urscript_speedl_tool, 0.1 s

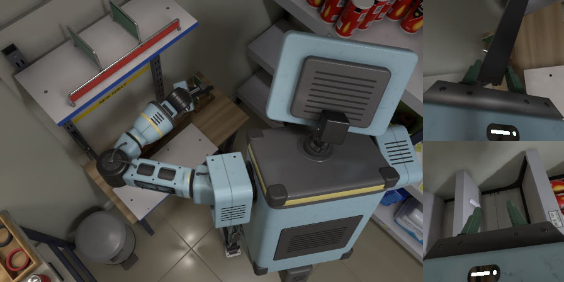R 408 1294 766, -5 7 100, 0 -100 7, 55. L -20 1196 691, 14 79 59, 31 54 -79, 53. Base. Camera 1417, 6 92 38, 100 -6 0

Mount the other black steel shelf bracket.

speedl(in_tool([0.000, 0.000, 0.000, 0.00, 0.00, 0.00]), a=5) # right
rq_move(127) # right
speedl(in_tool([-0.038, -0.063, -0.060, 0.75, 0.66, 0.53]), a=5) # left
rq_move(155) # left
set_base([0.000, 0.000, 0.00])
